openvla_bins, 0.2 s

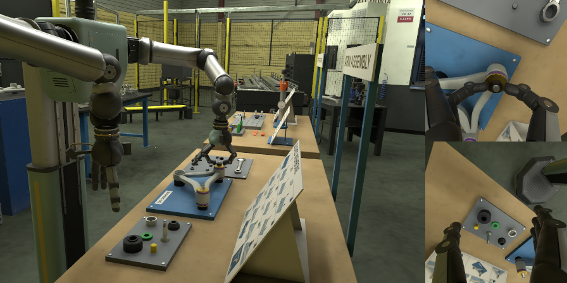R -265 134 871, -4 97 25, -47 -24 85, 126, tips 0 -75 145, 23 74 147, 0 74 147, -23 74 147. L 26 94 1361, -4 97 22, 100 3 5, 25, tips 0 22 129, 23 -102 129, 0 -20 131, -23 -101 130. Base. Camera 499, 3 -97 -24

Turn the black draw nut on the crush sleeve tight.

128 128 128 128 128 128 255 128 128 128 128 128 128 128 128 128 128 128 128 128 128 127 130 46 109 50 128 128 128 128 128 128 128 128 128 128 128 128 128 128 128
